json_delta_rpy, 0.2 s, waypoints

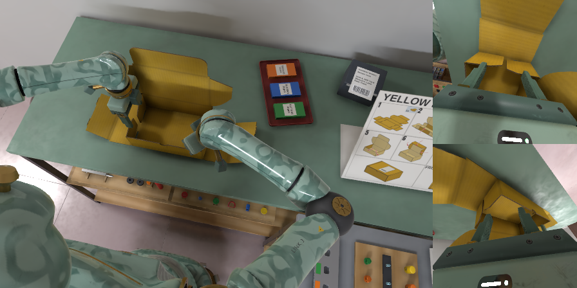R 486 -107 119, 24 33 -91, -75 66 4, 56. L 552 113 85, -2 -4 -100, 100 -2 -2, 76. Base. Camera 145 -229 903, 40 8 -92, 20 -98 0

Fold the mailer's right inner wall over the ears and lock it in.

{"right": {"position": {"x": 16.4, "y": -67.8, "z": -3.9}, "rotation": {"roll": -0.7, "pitch": 1.5, "yaw": -17.1}}, "left": {"position": {"x": -0.7, "y": 0.4, "z": -9.3}, "rotation": {"roll": -0.2, "pitch": 0.5, "yaw": 0.2}, "grip": 0.70}, "base": {"forward": 0.1, "left": -0.1, "turn_left": 0.0}}
